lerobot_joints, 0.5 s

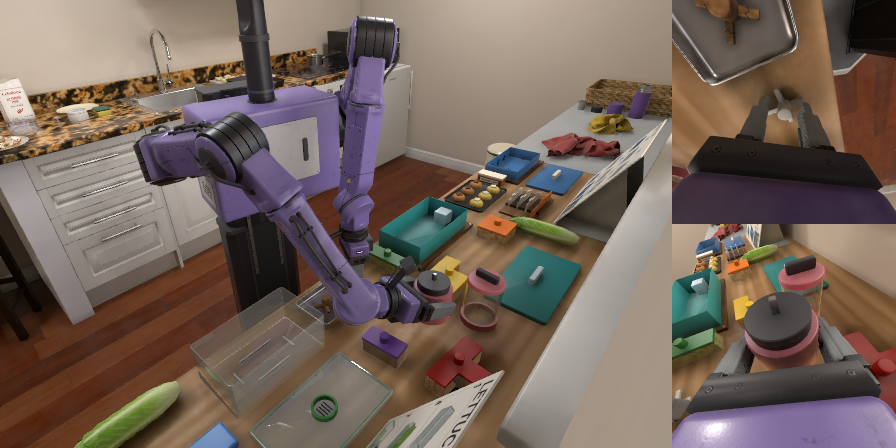R joints 113 -11 20 84 105 -57 46, 512 130 94, 5 92 -38, 100 -5 0, 83. L joints 142 -15 30 135 -49 -11 157, 288 89 22, -1 0 -100, -95 33 1, 42. Torso joints 722. Base. Camera 919 -370 652, -72 47 -52, 56 83 -3
{"right_j1.pos": 113.1, "right_j2.pos": -10.6, "right_j3.pos": 19.7, "right_j4.pos": 84.3, "right_j5.pos": 105.3, "right_j6.pos": -56.7, "right_j7.pos": 45.8, "right_grip.pos": 88, "left_j1.pos": 142.0, "left_j2.pos": -15.1, "left_j3.pos": 29.7, "left_j4.pos": 134.8, "left_j5.pos": -49.1, "left_j6.pos": -10.5, "left_j7.pos": 157.4, "left_grip.pos": 45, "t1.pos": 721.9, "forward.pos": 0.0, "left.pos": 0.0, "turn_left.pos": 0.0}

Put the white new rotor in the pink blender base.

{"right_j1.pos": 113.3, "right_j2.pos": -10.5, "right_j3.pos": 19.8, "right_j4.pos": 84.5, "right_j5.pos": 105.4, "right_j6.pos": -56.8, "right_j7.pos": 45.6, "right_grip.pos": 68, "left_j1.pos": 142.0, "left_j2.pos": -15.1, "left_j3.pos": 29.8, "left_j4.pos": 134.8, "left_j5.pos": -48.9, "left_j6.pos": -10.6, "left_j7.pos": 157.3, "left_grip.pos": 0, "t1.pos": 722.1, "forward.pos": 0.0, "left.pos": 0.0, "turn_left.pos": 0.0}
